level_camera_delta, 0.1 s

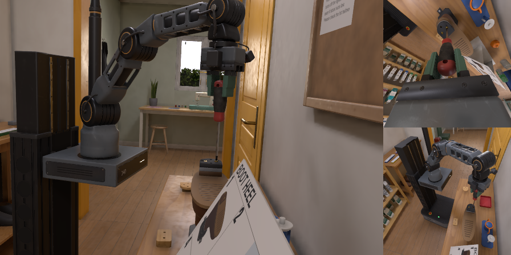R 72 17 763, 0 100 0, 81 0 -59, 31. Base. Camera 390, 1 14 99, 100 -5 0

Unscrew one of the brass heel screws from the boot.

R501502499500448500490 B500500500
